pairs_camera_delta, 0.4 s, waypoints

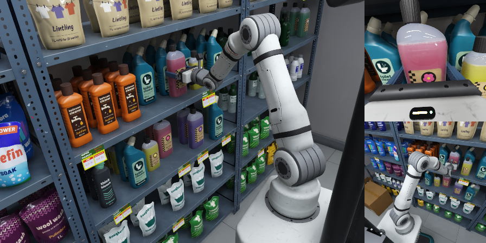R -30 -239 1333, -72 -29 63, 69 -39 61, 96. Base. Camera 921, -6 -87 -49

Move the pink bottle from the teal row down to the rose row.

position x=+76 y=+44 z=-63 rotation rx=+0.2 ry=-0.1 rz=+0.2 grip=-10 | base forward=+0 left=+0 turn_left=+0.0
